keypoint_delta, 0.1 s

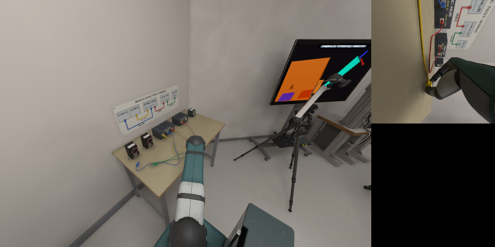R 125 811 900, 55 62 55, -54 -24 81, 2, tips 14 33 124, 16 57 125, 6 44 70. Base. Head -53 34. Camera 826, 0 56 83, 100 0 0

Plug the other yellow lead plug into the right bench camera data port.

R500500500497499504502501496t501505499i500495498m500500499 B500500500
